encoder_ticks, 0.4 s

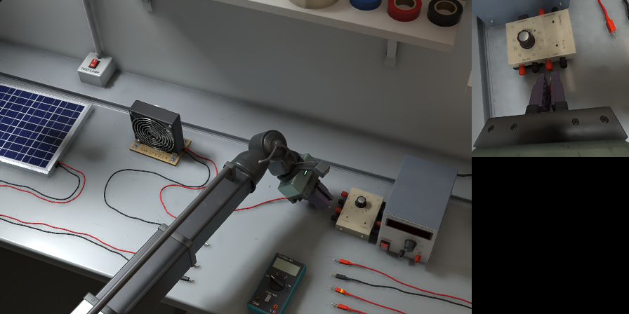R joints 17 176 176 -47 -81 -98, 761 -349 36, -5 -73 -68, -100 8 0, 7. Torso joints 550. Base. Camera -148 -539 1367, 57 25 -79, 35 -94 -4
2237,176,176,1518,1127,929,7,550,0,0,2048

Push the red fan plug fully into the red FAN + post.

2240,176,176,1520,1130,926,0,550,0,0,2048
